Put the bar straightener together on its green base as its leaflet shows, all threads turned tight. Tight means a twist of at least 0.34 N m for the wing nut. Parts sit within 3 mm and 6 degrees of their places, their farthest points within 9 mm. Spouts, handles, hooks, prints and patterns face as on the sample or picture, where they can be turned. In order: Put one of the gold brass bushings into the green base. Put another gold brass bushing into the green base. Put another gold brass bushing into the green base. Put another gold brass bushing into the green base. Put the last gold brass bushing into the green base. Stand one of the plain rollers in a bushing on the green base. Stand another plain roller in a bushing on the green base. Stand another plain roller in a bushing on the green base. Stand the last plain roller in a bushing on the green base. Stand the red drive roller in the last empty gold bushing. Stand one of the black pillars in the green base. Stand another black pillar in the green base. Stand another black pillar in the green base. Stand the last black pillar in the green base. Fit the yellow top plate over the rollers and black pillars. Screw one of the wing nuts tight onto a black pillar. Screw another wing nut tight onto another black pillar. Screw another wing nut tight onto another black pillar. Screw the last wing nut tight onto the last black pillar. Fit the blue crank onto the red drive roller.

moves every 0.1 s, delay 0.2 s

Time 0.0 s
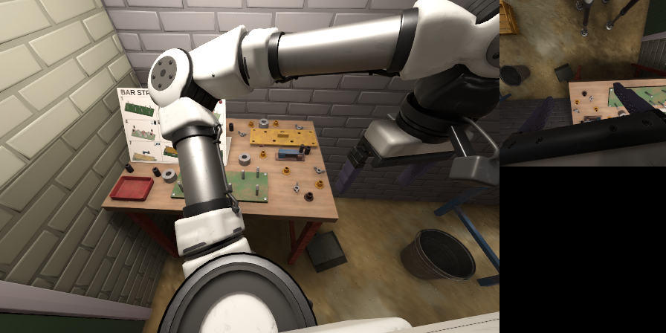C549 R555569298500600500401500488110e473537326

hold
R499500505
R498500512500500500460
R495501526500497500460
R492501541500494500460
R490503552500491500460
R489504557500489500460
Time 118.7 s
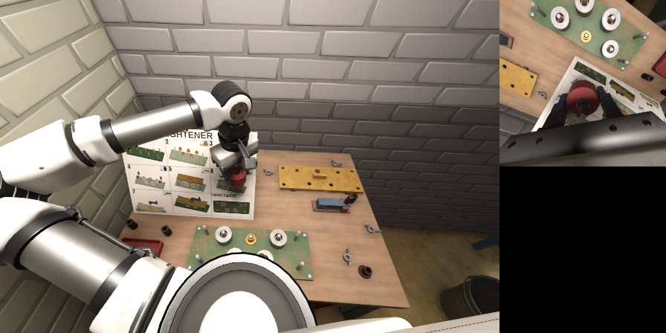C550 R491607331501600499421500439052e418550279

B457477500
B468483500
B483491500
hold
hold
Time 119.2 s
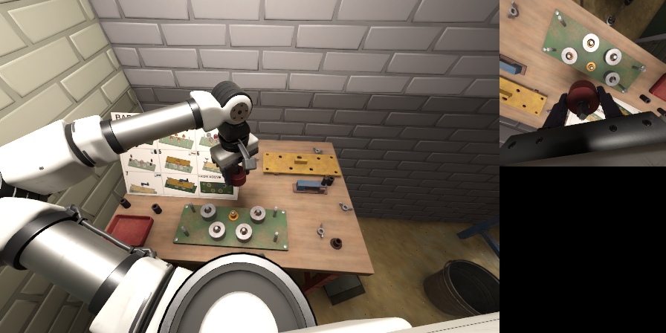C549 R491606332500600500421500439052e417550280

hold
hold
hold
hold
R496501496
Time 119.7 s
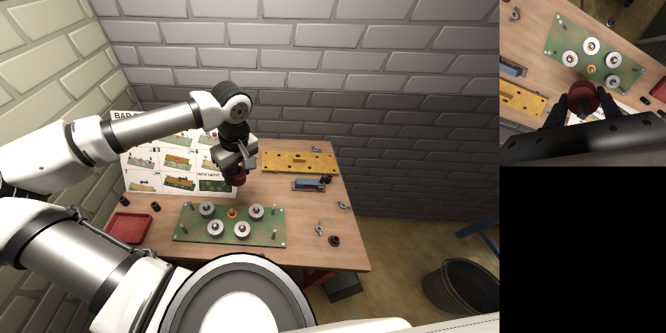C549 R491606331500600499421500439052e417550280

R492506492500499500500
R488519489500498500500
R487533488500497500500
R490545490500496500500
R493549493500495500500
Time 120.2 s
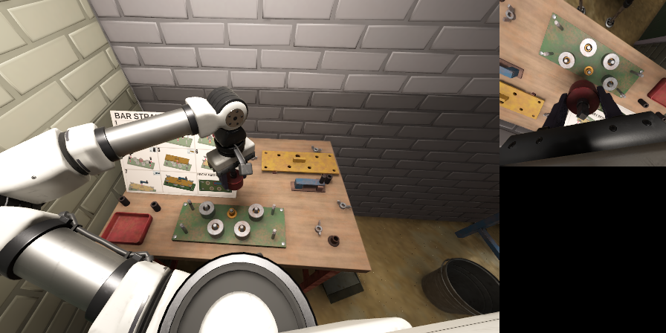C549 R488612328500600500422500438052e414554275

R497549496500495500500
R498544498500496500500
R499533499
R500520499500499499500
R500508499
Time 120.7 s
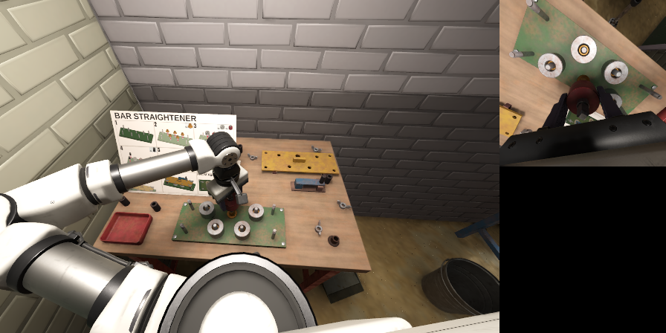C549 R485634326500600499427500432052e412563274

hold
hold
hold
hold
R500502501
R499506502500499500500
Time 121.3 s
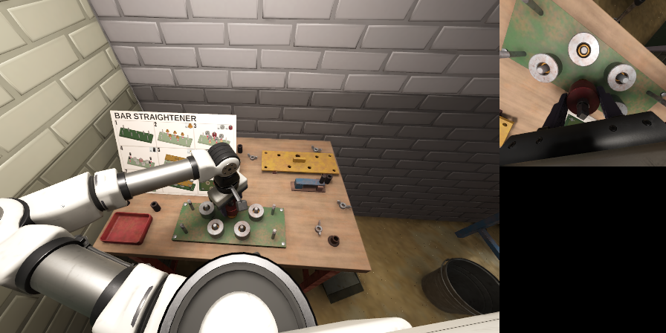C549 R485640325501600499427500432052e412566274

R499508502
R500507501
R500507500
R500508499
R500510499
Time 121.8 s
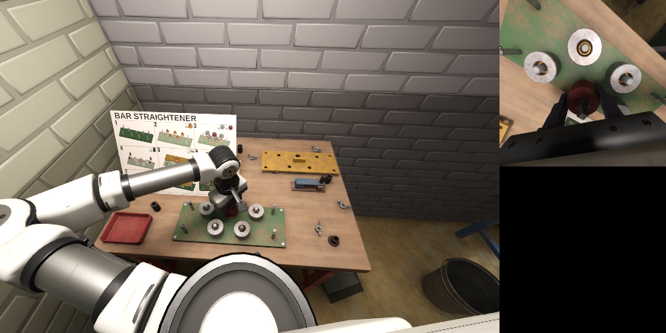C549 R485644326501600499428500431052e412568275

R500512500
R500509500
R500505500
R500501500
R500500500
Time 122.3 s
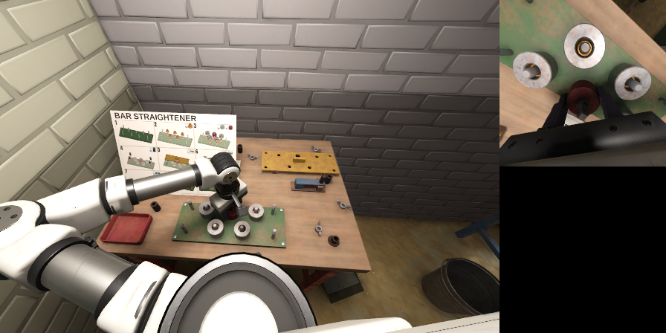C549 R485649326501600499428500431052e412571276

hold
hold
R500501500499500500511
hold
hold
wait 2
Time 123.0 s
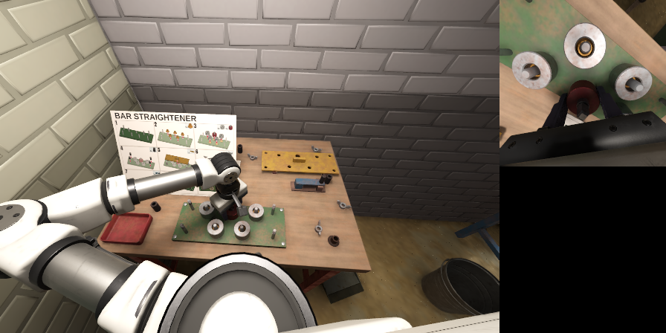C549 R485649326501600499428500431052e412571276

hold
R500496500
R500490500
R499479500
R498466500
R491460501500502500476
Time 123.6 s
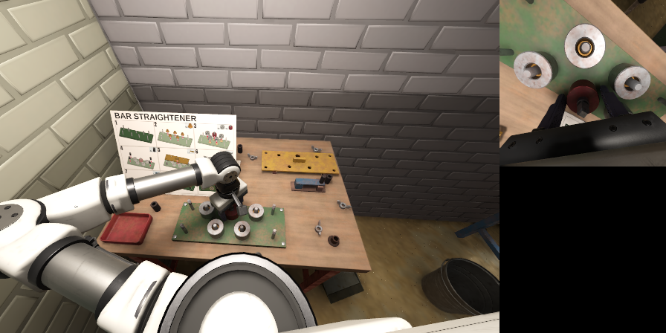C549 R485648326501600499428500431063e412570276

R479461502500504500500
R465468503500505500500e494491467
R455476505500506500500e493496462
R448485505500507500500
R445491506500508501500
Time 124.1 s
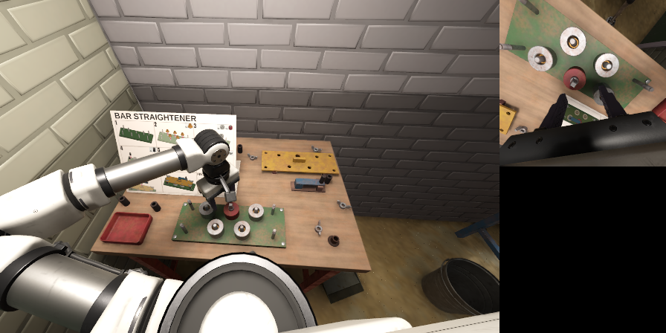C549 R477630327501600499425500434052e410561266

R444495506500508501500
R445499506500508501500
R445502505501508500500
R445505506501507500500
R445509506500507501500
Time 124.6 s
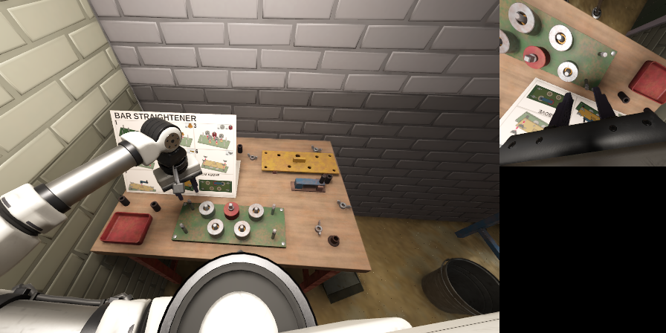C549 R446625330501600499416500446039e408563247

R447515505500508501500
R454523504500507501500
R463531504501506501500
R476531503501504501500
R488525501
